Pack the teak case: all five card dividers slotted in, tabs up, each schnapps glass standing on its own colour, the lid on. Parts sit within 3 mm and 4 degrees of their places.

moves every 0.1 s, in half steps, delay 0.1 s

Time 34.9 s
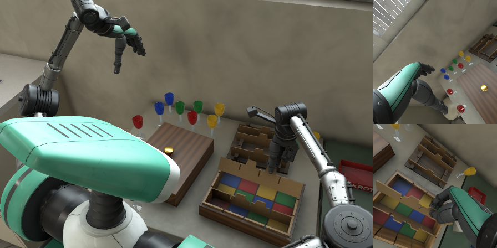C542 R557687409478587456540549577000t515539624i524552625m506553625r490543556l478542551e566637323 L451619462499600501448500415096t515512623i521394624m504394625r487393622l472396602e384636432

R500520503
R500516503
R500514500
R500512500i498494498
R500510500
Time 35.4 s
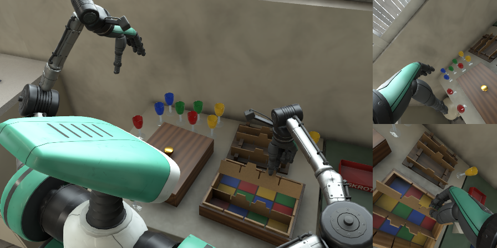C542 R558691411481587454542549576000t515539624i524552625m506553625r490543556l478542551e566638325 L451619462499600501448500415096t515512623i521394624m504394625r487393622l472396602e384636432

R500508500
R499506498502502499500
R499504496507502496500
R495500488518502490500
R491496479530500486500
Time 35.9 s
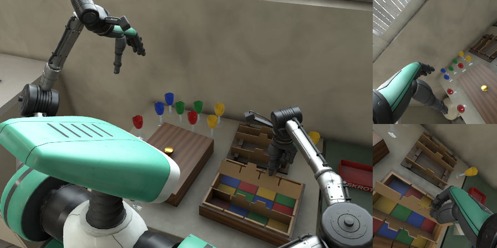C542 R558693411482589458543546578000t515539624i523552625m506553625r490543556l478542551e566638325 L451619462499600501448500415096t515512623i521394624m504394625r487393622l472396602e384636432

R487496472534500482500e512506449
R486498467537500482500e510506446
R486502467536500484500e508516444
R486508467536500484500e507524448
R486512470533500483500
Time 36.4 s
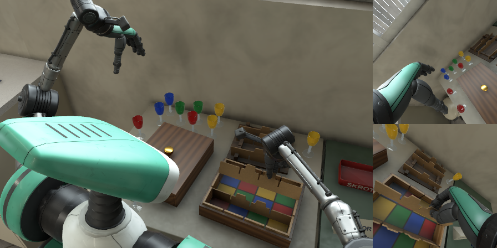C542 R556691406498599490548510587000t515539624i523552625m506553625r490543556l478542551e569641304 L451619462499600501448500415096t515512623i521394624m504394625r487393622l472396602e384636432

R487512472531498485500
R490506482521498491500
R494502489511500494500
hold
hold
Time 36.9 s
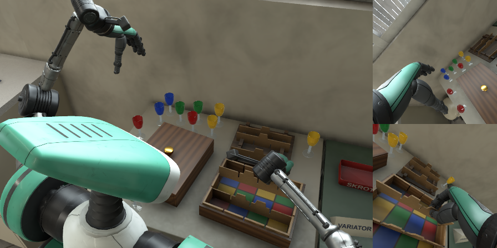C542 R555692403506600506548492588000t515539624i523552625m506553625r490543556l478542551e569645295 L451619462499600501448500415096t515512623i521394624m504394625r487393622l472396602e384636432

hold
hold
R497510497503500503500
R497522497504500502500
R499540498
R500546497
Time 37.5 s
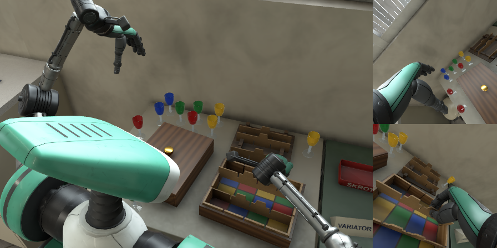C542 R554694403505600507548491587000t515539624i523552625m506553625r490543556l478542551e569645295 L451619462499600501448500415096t515512623i521394624m504394625r487393622l472396602e384636432

R500542497
R499528498
R499518498
R499512498
hold
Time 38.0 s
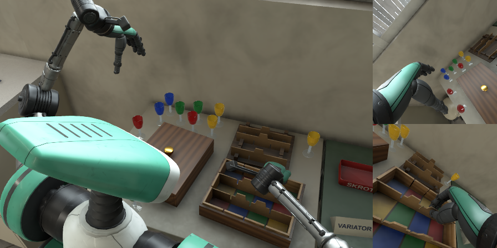C542 R555702404506600507548491587000t515539624i523552625m506553625r490543556l478542551e570648295 L451619462499600501448500415096t515512623i521394624m504394625r487393622l472396602e384636432

R500508497
hold
hold
R499502498500500500500
hold
hold
hold
R499502498
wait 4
R499504498t500504499i499497499m500499500
R500508497500502500500t500499500i500501500m500501500
hold
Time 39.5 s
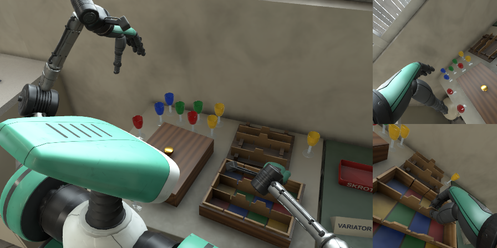C542 R555703404506600508548491587000t515538624i523552625m506553625r490543556l478542551e570648295 L451619462499600501448500415096t515512623i521394624m504394625r487393622l472396602e384636432

R499504496t500498500i500502500m500502500
R497482497t500498500i500502500m500502500
R497460500500498500500t500497500i500504500m500504500
R498444520500494500500t500494500i500509500m500508500r500498503l500500502
R499442542498492501500t500495500r500498506l501498505
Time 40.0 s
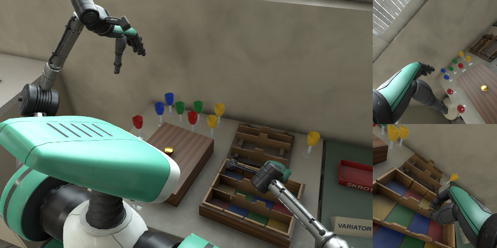C542 R555700404506600507548491587005t514535624i523554625m506556625r490543556l478542551e570648295 L451619462499600501448500415096t515512623i521394624m504394625r487393622l472396602e384636432

R500460572498490501500r500500505l500499503
R499484594498490501500i500503500m500502500r500499503l501498505e497476606
R500498604498492501500r500500502l500499504
R500498604498492501500r500500502
R499500599498492501500r500500502
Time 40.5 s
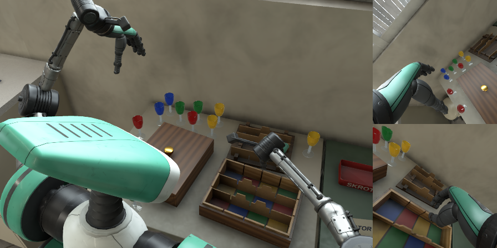C542 R555691423504600506541493591018t514530624i523563625m506563625r490541562l479539557e569642312 L451619462499600501448500415096t515512623i521394624m504394625r487393622l472396602e384636432

R500502591501492502500r500500502l501500501
R500510567501494502500r500500502
R500516538r500500502
R500514513e486506537
R498508501502500499500r500499501
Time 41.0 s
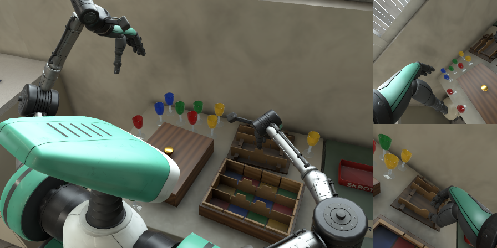C542 R555693443502600504536495593018t515530624i523563625m506563625r490541565l479539559e565642331 L451619462499600501448500415096t515512623i521394624m504394625r487393622l472396602e384636432

hold
hold
hold
hold
R500518497
